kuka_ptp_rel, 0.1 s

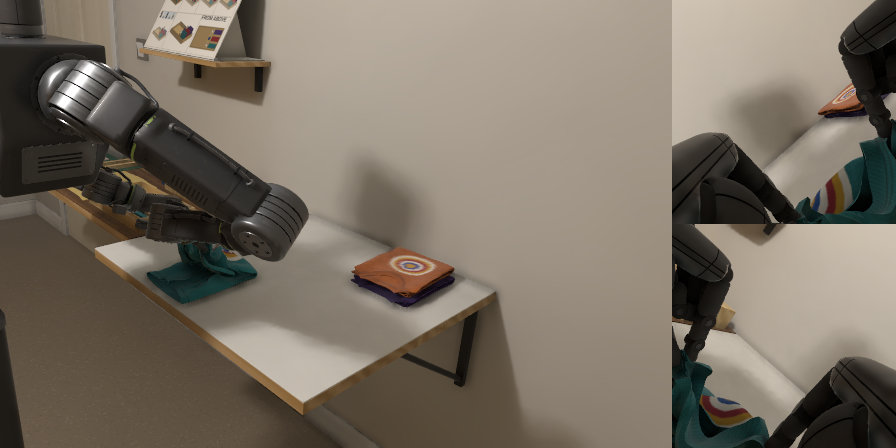R joints 48 47 -109 132 -33 -69 102, 364 -50 887, 38 27 -88, 85 27 45, 0, tips 13 29 105, 14 42 105, 5 38 53, -9 36 47, -18 36 43. L joints 24 49 -82 132 -32 -59 86, 366 54 887, 38 -27 -88, -85 27 -45, 0, tips 13 -32 105, 14 -44 106, 5 -38 53, -9 -36 47, -18 -35 43. Torso joints 781. Base. Camera -277 -1027 1385, 69 63 -35, 70 -72 7

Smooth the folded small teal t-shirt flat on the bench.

R: PTP_REL {A1 -0.90, A2 0.21, A3 -0.27, A4 -0.32, A5 -1.95, A6 -0.16, A7 0.84}
L: PTP_REL {A1 -1.03, A2 0.15, A3 -0.14, A4 -0.37, A5 -2.44, A6 0.18, A7 0.98}
